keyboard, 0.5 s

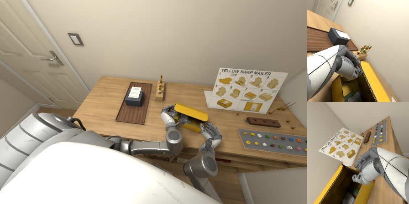R 298 543 253, -7 30 95, 99 15 2, 24, tips 15 31 134, 25 71 135, 7 70 136, -12 71 131. L 131 541 374, 59 31 75, 80 -9 -59, 0, tips 17 -42 134, 25 -57 135, 6 -56 135, -11 -55 131. Base. Head 26 52. Camera 667, 0 79 62, 100 0 0

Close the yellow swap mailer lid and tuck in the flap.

R> d47 r23 s2 k13 q13 l10 z37 thumb -3 -17 0 index 0 18 0 middle 0 18 0 ring 0 18 0 L> d1 thumb -1 0 0
